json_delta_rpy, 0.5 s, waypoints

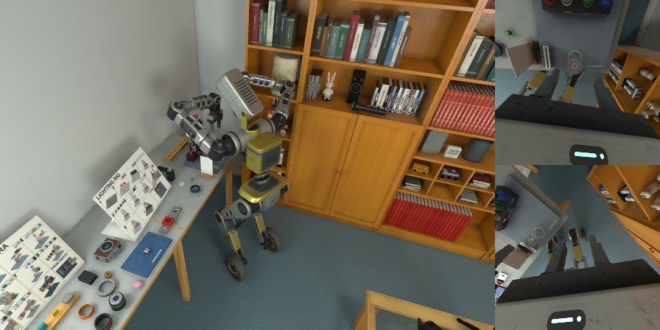R 363 -231 310, -1 1 -100, -11 -99 -1, 42. L 363 3 240, 1 0 -100, 33 -94 1, 66. Base. Camera -946 946 1227, 57 -54 -62, -67 -74 3

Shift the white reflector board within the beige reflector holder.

{"right": {"position": {"x": -2.1, "y": 0.5, "z": 0.8}, "rotation": {"roll": 0.0, "pitch": -0.2, "yaw": 0.0}}, "left": {"position": {"x": -1.5, "y": 1.3, "z": 0.0}, "rotation": {"roll": -0.1, "pitch": -0.2, "yaw": 0.0}}, "base": {"forward": -98.9, "left": -7.2, "turn_left": 8.4}}
